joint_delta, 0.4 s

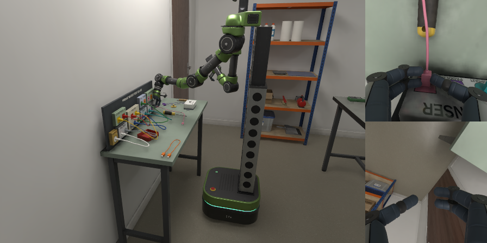R joints 43 -5 136 -53 -115 -99, 249 -518 1053, 9 -28 -95, 85 52 -7, 26, tips 0 -22 130, 12 21 131, -12 21 131. L joints -23 39 51 -36 -98 -69, 667 37 918, 12 -6 -99, 3 100 -6, 10, tips 0 14 128, 12 -13 129, -12 -13 130. Torso joints 702. Base. Camera -10 1794 1544, 23 -90 -37, -97 -25 0

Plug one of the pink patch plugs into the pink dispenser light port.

R501499501501501500500t500500500i500500500m500501500 L498483535497489495490t500484489i500513494m500512493 B501500500
